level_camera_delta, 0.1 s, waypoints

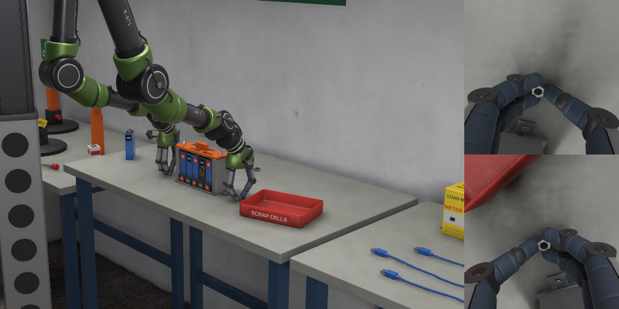R 24 691 1986, 0 100 0, -89 0 -46, 2, tips 0 -11 145, 12 9 146, -12 7 146. L -212 691 2241, 0 100 0, 54 0 84, 1, tips 0 10 145, 12 -8 146, -12 -8 147. Base. Camera 708, 0 27 96, 100 0 0

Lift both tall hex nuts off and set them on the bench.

R500500500499500501498t500504499i500495498m500497499 L500499500500500500499t500492497i500505497m500507496 B500500500
